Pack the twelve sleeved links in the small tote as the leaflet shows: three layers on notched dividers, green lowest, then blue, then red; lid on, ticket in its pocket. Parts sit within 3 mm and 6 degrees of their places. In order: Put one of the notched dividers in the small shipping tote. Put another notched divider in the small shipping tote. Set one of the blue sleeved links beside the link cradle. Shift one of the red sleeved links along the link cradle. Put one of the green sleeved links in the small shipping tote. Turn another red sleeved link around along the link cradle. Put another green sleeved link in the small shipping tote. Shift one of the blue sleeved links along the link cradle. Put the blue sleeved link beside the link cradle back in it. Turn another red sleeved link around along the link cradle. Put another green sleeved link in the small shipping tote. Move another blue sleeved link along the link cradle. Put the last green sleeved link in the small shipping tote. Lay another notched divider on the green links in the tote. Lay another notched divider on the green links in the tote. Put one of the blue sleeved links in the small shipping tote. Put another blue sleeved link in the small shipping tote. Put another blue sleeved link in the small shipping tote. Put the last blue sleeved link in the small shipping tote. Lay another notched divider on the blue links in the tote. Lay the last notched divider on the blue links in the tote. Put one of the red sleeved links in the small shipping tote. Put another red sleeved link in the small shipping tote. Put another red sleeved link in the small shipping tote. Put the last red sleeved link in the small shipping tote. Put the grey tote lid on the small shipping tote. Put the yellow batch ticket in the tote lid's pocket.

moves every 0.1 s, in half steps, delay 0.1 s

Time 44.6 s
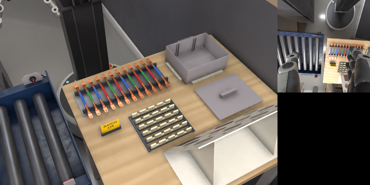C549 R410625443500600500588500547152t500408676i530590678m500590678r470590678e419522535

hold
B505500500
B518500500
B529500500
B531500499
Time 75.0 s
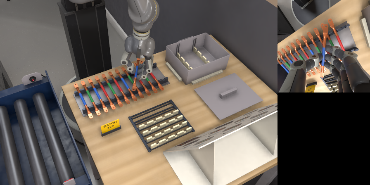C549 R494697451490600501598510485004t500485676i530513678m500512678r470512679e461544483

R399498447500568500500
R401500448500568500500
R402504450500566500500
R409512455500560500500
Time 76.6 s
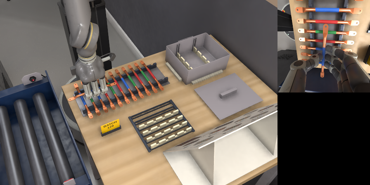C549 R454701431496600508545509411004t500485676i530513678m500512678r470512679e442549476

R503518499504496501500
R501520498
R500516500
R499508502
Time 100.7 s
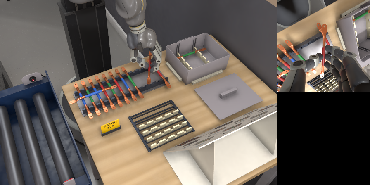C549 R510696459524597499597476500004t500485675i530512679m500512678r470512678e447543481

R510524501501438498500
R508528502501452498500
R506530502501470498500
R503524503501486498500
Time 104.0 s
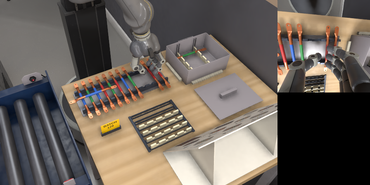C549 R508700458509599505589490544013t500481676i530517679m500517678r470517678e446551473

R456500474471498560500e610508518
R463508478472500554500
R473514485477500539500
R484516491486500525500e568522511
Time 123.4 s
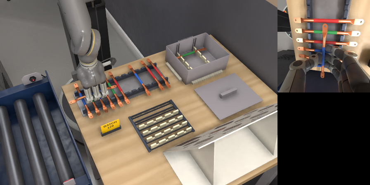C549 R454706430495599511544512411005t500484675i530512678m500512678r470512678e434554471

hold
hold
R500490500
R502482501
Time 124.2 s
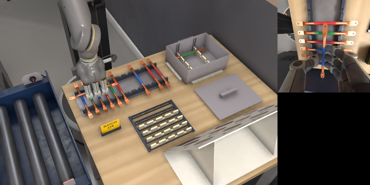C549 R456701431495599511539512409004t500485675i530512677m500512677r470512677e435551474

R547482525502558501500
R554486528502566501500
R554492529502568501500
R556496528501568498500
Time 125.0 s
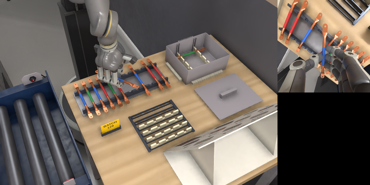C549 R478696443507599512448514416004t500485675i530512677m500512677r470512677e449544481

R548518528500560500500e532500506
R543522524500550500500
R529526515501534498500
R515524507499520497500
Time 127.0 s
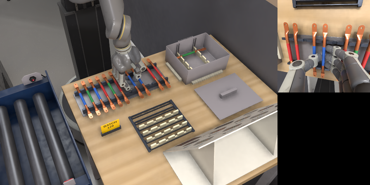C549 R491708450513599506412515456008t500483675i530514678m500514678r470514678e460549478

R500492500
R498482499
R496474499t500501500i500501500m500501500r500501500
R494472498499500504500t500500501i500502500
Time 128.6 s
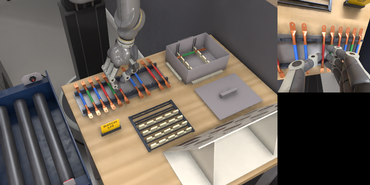C549 R479701444482598490413479456011t500482675i530516678m500516678r470516678e482545492

R496520499
R498520499
R498518499
R498516499
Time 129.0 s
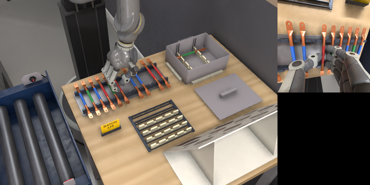C549 R479705443481598490413479456011t500482675i530516678m500516678r470516678e483548490

hold
R500502500
Rt500503500i500497500m500497500r500497500
Ri500496500m500496500r500496500
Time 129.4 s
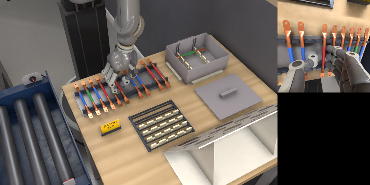C549 R478708443481598490413479456011t500482675i530516678m500516678r470516678e484550489

Rt500504500i500496500r500496500
Rt500499500i500496500m500496500r500496500
Rt500501500i500499500m500499500r500499500
Rt500507497i500497498m500497498r500497498
Rt500514494i500495497m500495497r500495497
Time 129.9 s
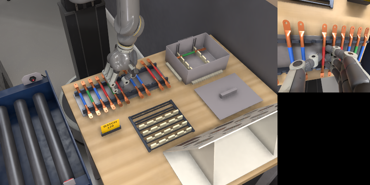C549 R478708443481598490413479456007t500483676i530513678m500513678r470513678e484549489

Rt500515493i500494497m500494497r500494497
Rt500513494i500493498r500493498
hold
Rt500512495m500493498
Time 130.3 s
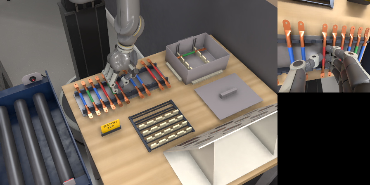C549 R478708443481598490413479456004t500486674i530513677m500513677r470513677e484550489

Ri500493497r500493497
hold
R500498500
R500490500
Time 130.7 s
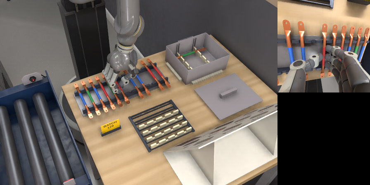C549 R478708443481598490413479456004t500486675i530512678m500512678r470512678e484550489

R500482500500498500500
R500472500500492500500
R499466502500480500500
R501466503500462500500
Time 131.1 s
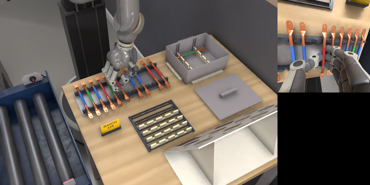C549 R478704443482598490414479454004t500486675i530512678m500512678r470512678e483547491

R503470503499448502500
R503474503499436502500
R503478503499430502500
R503484503500428500500
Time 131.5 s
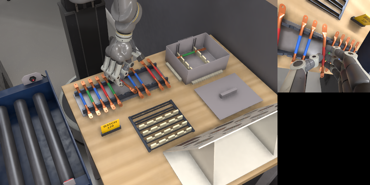C549 R479697444486598483438478425004t500486675i530512678m500512678r470512678e477540496

R503488505500428500500
R503490503500428500500
R503492503500428500500
R501494503498430499500
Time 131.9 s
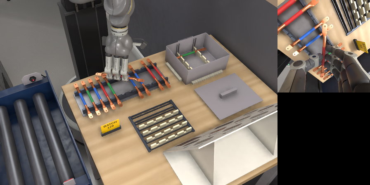C549 R480694444497597478488478403004t500486675i530512678m500512678r470512678e469536497

R501496503498434499500
R503498503501436498500
R504498501501436498500e419504472
R503500499501436498500
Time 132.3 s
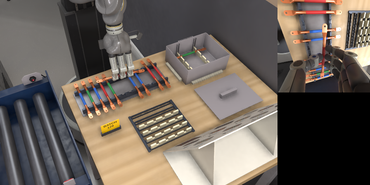C549 R481693445508597478537477410004t500486675i530512678m500512678r470512678e456535493

R502500501501438498500e420514473
R502502501501440498500
R506504502501434498500
R502506501501436498500
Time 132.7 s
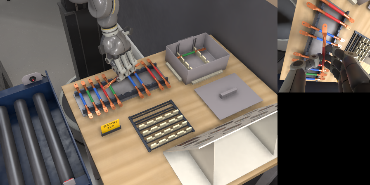C549 R482693445518597485575477438004t500486675i530512678m500512678r470512678e439538488

R503508499499434497500
R504510501501428498500
R504512501501426498500
R504516499501428498500
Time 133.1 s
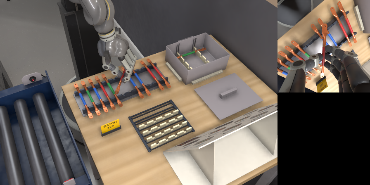C549 R483695446524597496596476484004t500486675i530512678m500512678r470512678e419547481

R506522500501432498500
R506528500501440498500
R504530501501458498500
R502530501500476500500
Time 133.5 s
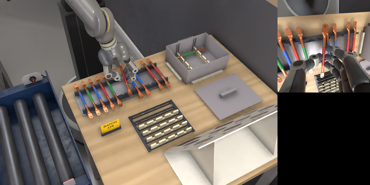C549 R484699446524597509591475533004t500486675i530512678m500512678r470512678e408561473

R502520501500488500500
hold
hold
hold
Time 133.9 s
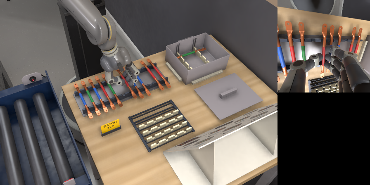C549 R485704446523597512586474543004t500486675i530512678m500512678r470512678e408566470

hold
R500508500
R500516500
R500520500
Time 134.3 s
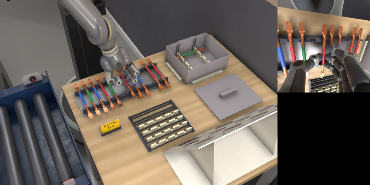C549 R484704446523597512586474543004t500486675i530512678m500512678r470512678e408566470

R500516500
R500510500
Rt500509497i500495498m500495498r500495498
Rt500503499i500498499m500498499r500498499
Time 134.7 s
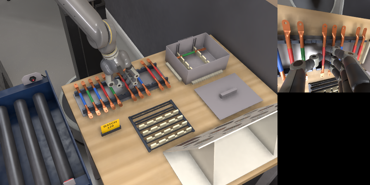C549 R484708446523597512586474543004t500486675i530512678m500512678r470512678e409568468

Rt500499500i500501500m500501500r500501500
Rt500498500i500502500m500502500r500502500
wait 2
R502500501
hold
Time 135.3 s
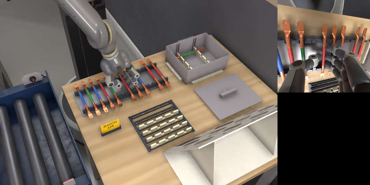C549 R484708446523597512586474543008t500483675i530514678m500514678r470515678e409568468

hold
hold
R498492499
R498482499
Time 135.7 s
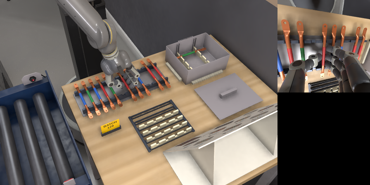C549 R485708446523597512586474543008t500483675i530515678m500515678r470515678e409568468

R496472499497500501500i500501500m500501500r500501500
R490466497496500505500t500499500i500502500m500502500
R480468491493500517500r500502500
R469474484486500531500
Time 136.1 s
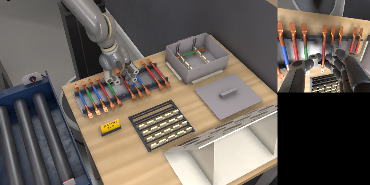C549 R483701445520598509587478544010t500483675i530516678m500516678r470515678e409563471

R462486480481500540500
R460498479479500541500t500499500e606458510
R469510484483500533500t500499500
R482516490489500522500t500499500
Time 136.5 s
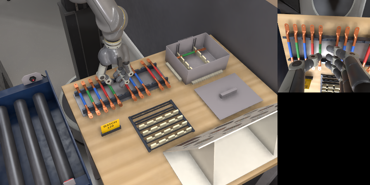C549 R474699441493600496589508545011t500482675i530516678m500516678r470517678e428551475

R491512495t500499500
Rt500500501
hold
hold
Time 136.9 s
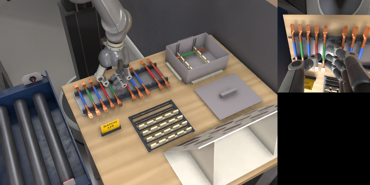C549 R472701440486599493588515544012t500481675i530516678m500516678r470517678e435551474

R500510500
R498518499
R498520499500498500500
R498520499
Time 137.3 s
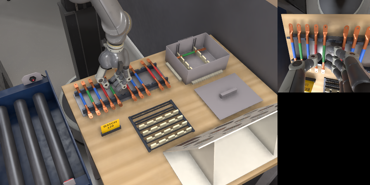C549 R472704440486599493588515544012t500481676i530516678m500516678r470517678e436552473

R498518499
R498516499
R500508500
hold
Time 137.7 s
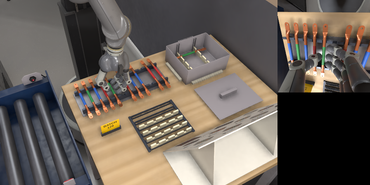C549 R472708440486599493588516545011t500483676i530516678m500516678r470517678e437555470

Rt500498500
Rt500503500i500497500m500497500r500497500
Rt500504500i500496500m500496500r500496500
hold
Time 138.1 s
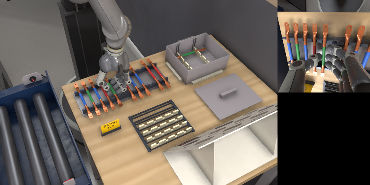C549 R472708440486599493588516545009t500483676i530515678m500515678r470516678e437555470

Rt500499500i500496500m500496500r500496500
Rt500503499i500499500m500499500r500499500
R500502500t500509496i500497498m500497498r500497498
Rt500515493i500494497m500495497r500495497
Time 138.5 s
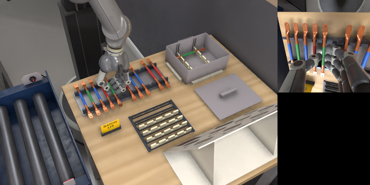C549 R472708440486599493588516545006t500484676i530513678m500513678r470513678e437555470

Rt500515493i500493497m500493497r500494497
Rt500514494r500493498
hold
hold
R500490500
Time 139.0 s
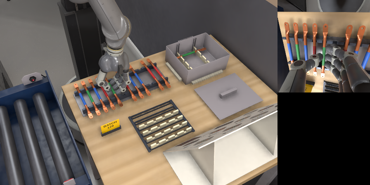C549 R472708440486599493588516545004t500486675i530513678m500513677r470513678e437555470

R502480501
R509470505500506500500
R523460514500512500500
R552452527502526501500
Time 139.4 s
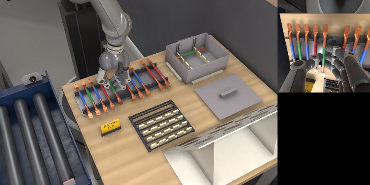C549 R472704440486599493589515543004t500486675i530513678m500513678r470513678e436552472

R584448541502540501500e534480517
R602452549500550500500
R610460556501556498500
R614464559501558498500
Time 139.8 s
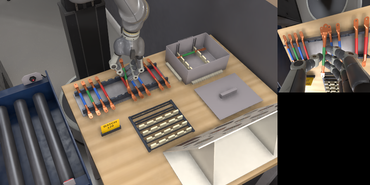C549 R489693448485599497597515517004t500486675i530513678m500513678r470513678e444547477

R614470559501558498500
R614474557501558498500e560508504
R616478557501558498500e558512502
R616482559501558498500
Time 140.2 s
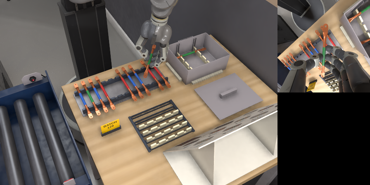C549 R514686461486599503595514472004t500486675i530513678m500513678r470513678e458547479

R615486559501560498500
R617490560501560498500
R616498559499558497500
R605508554499552497500e565526512
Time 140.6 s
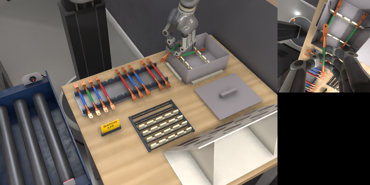C549 R540683475489599509573514433004t500486675i530513678m500513678r470513678e474550482

R587518544499544496500e555530507
R556524528499530496500
R527526513499516497500
R510516503t500512495r500492496
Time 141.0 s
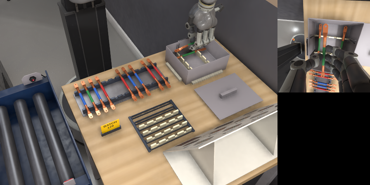C549 R559686485493599511547513413004t500486675i530513678m500513678r470513678e487556484

hold
hold
hold
R498512499
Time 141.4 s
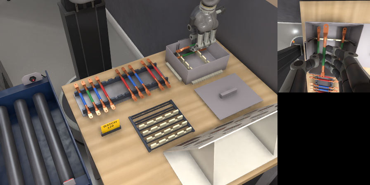C549 R561688485494599511545512411004t500486675i530513678m500513677r470513677e489557484

R496528499
R498546499
R500560500
R500562500
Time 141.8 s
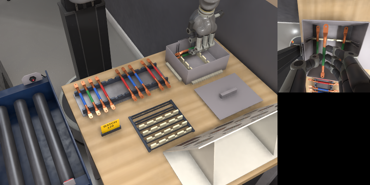C549 R560694485494599511545512412004t500486675i530513678m500513677r470513677e491560483

R498554499
R497538501
R499524502
R500516500
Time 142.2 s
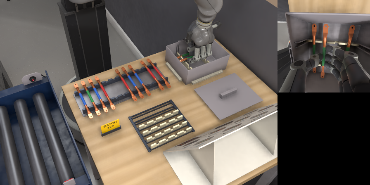C549 R560706485494599511545512412004t500486675i530513678m500513677r470513677e495567481

R500514500e499514489
Re499510491
R498502499t500509496i500494498m500495498r500495498
Rt500503499i500498499m500498499r500498499
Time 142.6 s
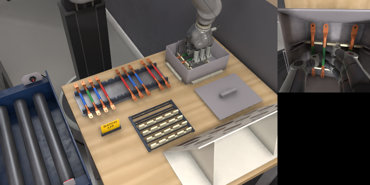C549 R560709485494599511545512412004t500486675i530513678m500513677r470513677e496570479

R500500500t500499500i500501500m500501500r500501500
Rt500498500i500502500m500502500r500502500
Ri500502500
hold
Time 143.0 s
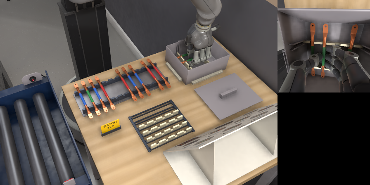C549 R560709485494599511545512412007t500484675i530515678m500515678r470514677e496570479

hold
hold
R500490500r500499500
R501476498502500501500
R502458494t500499500r500500501
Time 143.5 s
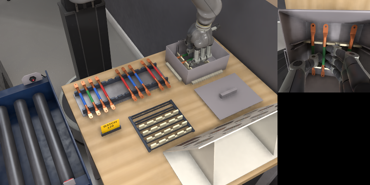C549 R560708485494599511545512412008t500484675i530516678m500515678r470515677e495569480

R499442489t500498500m500501500r500501500
R483424480500508500500r500502500
R461416471500516500500r500501500
R434422458500526500500i500501500
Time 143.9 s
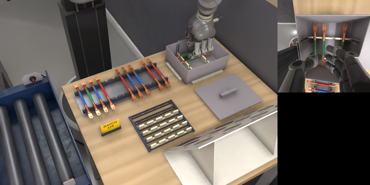C549 R558694482495599511541512410010t500482675i530516678m500516678r470516677e490561481

R412436447502536501500
R395454442502540501500e410448505
R385470439501542503500e412456508
R383482440501546503500e419464510
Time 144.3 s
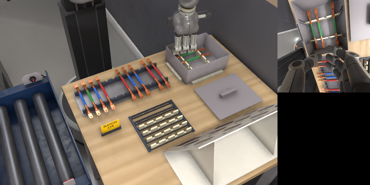C549 R538681470499599512516512402011t500482675i530517678m500516678r470516678e471547484

R382490442502546501500e426470510
R380500441500546500500e432476510
R380506441499546502500r500501500e439484508
R381510444501544503500
